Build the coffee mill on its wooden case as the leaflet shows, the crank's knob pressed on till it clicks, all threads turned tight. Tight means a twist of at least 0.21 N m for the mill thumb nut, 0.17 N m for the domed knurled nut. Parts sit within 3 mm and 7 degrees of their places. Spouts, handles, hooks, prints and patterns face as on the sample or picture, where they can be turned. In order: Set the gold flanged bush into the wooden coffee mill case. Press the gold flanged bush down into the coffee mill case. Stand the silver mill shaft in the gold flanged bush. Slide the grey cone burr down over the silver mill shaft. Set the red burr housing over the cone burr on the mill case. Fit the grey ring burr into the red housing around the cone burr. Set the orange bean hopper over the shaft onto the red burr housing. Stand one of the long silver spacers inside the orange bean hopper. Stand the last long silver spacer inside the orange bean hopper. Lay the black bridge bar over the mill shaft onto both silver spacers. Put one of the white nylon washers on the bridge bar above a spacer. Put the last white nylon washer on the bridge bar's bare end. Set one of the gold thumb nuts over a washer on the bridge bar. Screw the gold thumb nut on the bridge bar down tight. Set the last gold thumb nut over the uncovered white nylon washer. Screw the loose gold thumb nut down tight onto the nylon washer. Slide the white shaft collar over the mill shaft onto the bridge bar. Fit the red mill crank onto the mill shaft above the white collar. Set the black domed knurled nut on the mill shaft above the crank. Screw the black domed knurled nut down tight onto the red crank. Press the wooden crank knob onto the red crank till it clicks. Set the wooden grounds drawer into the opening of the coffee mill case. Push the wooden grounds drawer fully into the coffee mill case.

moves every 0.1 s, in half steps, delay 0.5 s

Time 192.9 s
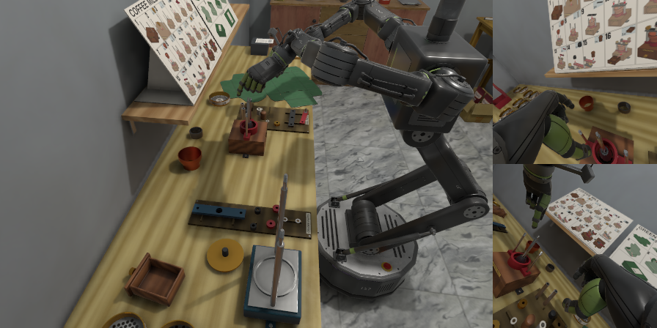C541 R528632548453587482419450469026t515518625i515575625m507543574r490540566l478539560e628584611 L504622489468594514580519558054t515500625i515406625m506456574r490460566l478461560e555571423

L509488465489534507500
L507488464488532508500
L507488464488532508500
L509488465489532507500e531498439
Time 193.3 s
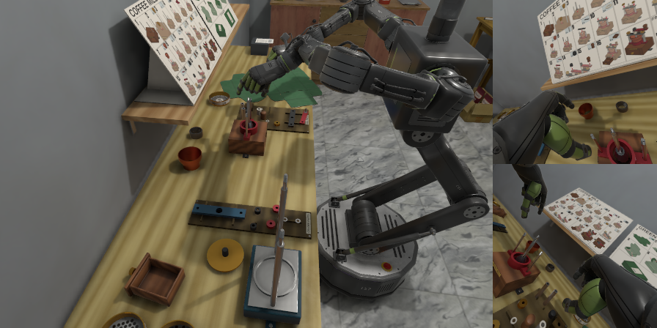C541 R528632549453587482419450469026t515518625i515575625m507543574r490540566l478539560e628584611 L506619482466593513590528534054t515500625i515406625m506456574r490460566l478461560e558568409

L509488465491532507500e535500440
L507488464491532507500e535508440
L506490466489532507500e535508447
L507496469491528507500e532508454
